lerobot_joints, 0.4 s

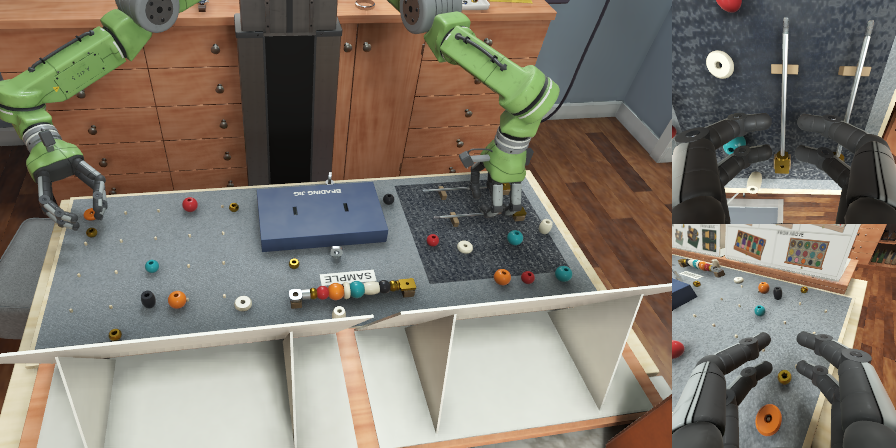R joints 55 -12 76 11 92 -94 17, 511 -429 65, 77 44 -47, 50 -87 0, 27, tips 18 -21 147, 18 22 146, -18 22 146, -18 -22 146. L joints 17 2 72 18 37 -113 20, 546 334 49, 0 0 -100, -100 0 0, 24, tips 18 20 131, 18 -20 131, -18 -20 131, -18 20 131. Torso joints 799. Base. Camera 1249 -132 757, -69 16 -71, 16 99 6
{"right_j1.pos": 55.2, "right_j2.pos": -12.5, "right_j3.pos": 76.2, "right_j4.pos": 11.1, "right_j5.pos": 92.3, "right_j6.pos": -94.3, "right_j7.pos": 16.6, "right_grip.pos": 21, "right_thumb_x.pos": 18.4, "right_thumb_y.pos": -21.4, "right_thumb_z.pos": 146.5, "right_index_x.pos": 18.4, "right_index_y.pos": 21.7, "right_index_z.pos": 146.3, "right_middle_x.pos": -18.4, "right_middle_y.pos": 21.7, "right_middle_z.pos": 146.3, "right_ring_x.pos": -18.4, "right_ring_y.pos": -21.7, "right_ring_z.pos": 146.3, "left_j1.pos": 16.7, "left_j2.pos": 1.9, "left_j3.pos": 72.1, "left_j4.pos": 18.4, "left_j5.pos": 37.2, "left_j6.pos": -112.7, "left_j7.pos": 20.4, "left_grip.pos": 19, "left_thumb_x.pos": 18.4, "left_thumb_y.pos": 20.1, "left_thumb_z.pos": 130.9, "left_index_x.pos": 18.4, "left_index_y.pos": -19.8, "left_index_z.pos": 130.5, "left_middle_x.pos": -18.4, "left_middle_y.pos": -19.8, "left_middle_z.pos": 130.5, "left_ring_x.pos": -18.4, "left_ring_y.pos": 19.8, "left_ring_z.pos": 130.5, "t1.pos": 798.8, "forward.pos": 0.0, "left.pos": 0.0, "turn_left.pos": 0.0}

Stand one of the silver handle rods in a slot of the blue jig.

{"right_j1.pos": 55.2, "right_j2.pos": -11.9, "right_j3.pos": 74.9, "right_j4.pos": 11.1, "right_j5.pos": 91.9, "right_j6.pos": -93.6, "right_j7.pos": 15.7, "right_grip.pos": 22, "right_thumb_x.pos": 18.4, "right_thumb_y.pos": -21.6, "right_thumb_z.pos": 146.6, "right_index_x.pos": 18.4, "right_index_y.pos": 22.0, "right_index_z.pos": 146.4, "right_middle_x.pos": -18.4, "right_middle_y.pos": 22.0, "right_middle_z.pos": 146.4, "right_ring_x.pos": -18.4, "right_ring_y.pos": -22.1, "right_ring_z.pos": 146.4, "left_j1.pos": 16.6, "left_j2.pos": 1.9, "left_j3.pos": 72.0, "left_j4.pos": 18.4, "left_j5.pos": 37.1, "left_j6.pos": -112.6, "left_j7.pos": 20.4, "left_grip.pos": 19, "left_thumb_x.pos": 18.4, "left_thumb_y.pos": 19.9, "left_thumb_z.pos": 131.0, "left_index_x.pos": 18.4, "left_index_y.pos": -19.7, "left_index_z.pos": 130.7, "left_middle_x.pos": -18.4, "left_middle_y.pos": -19.7, "left_middle_z.pos": 130.7, "left_ring_x.pos": -18.4, "left_ring_y.pos": 19.7, "left_ring_z.pos": 130.7, "t1.pos": 798.8, "forward.pos": 0.0, "left.pos": 0.0, "turn_left.pos": 0.0}
